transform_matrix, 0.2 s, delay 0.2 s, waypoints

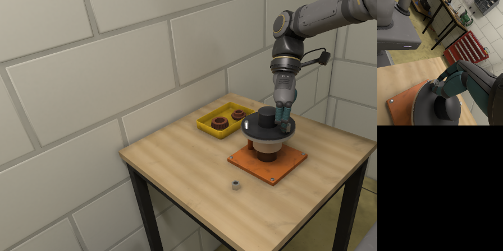R 399 43 127, 0 0 -100, -41 91 0, 3, tips 11 28 104, 13 51 105, 5 37 60. Base. Camera 67 561 504, 69 -52 -51, -65 -75 -12
matrix: -0.912 -0.410 -0.002 0.399 -0.410 0.912 -0.005 0.043 0.003 -0.004 -1.000 0.127; gripper: 0.003; thumb: 0.011 0.028 0.104; index: 0.013 0.051 0.105; middle: 0.005 0.037 0.060
base: 0.000 0.000 0.000

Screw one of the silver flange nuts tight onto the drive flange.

matrix: -0.804 0.595 -0.006 0.398 0.595 0.804 0.002 0.040 0.006 -0.002 -1.000 0.127; gripper: 0.000; thumb: 0.016 0.043 0.099; index: 0.016 0.034 0.099; middle: 0.005 0.037 0.056
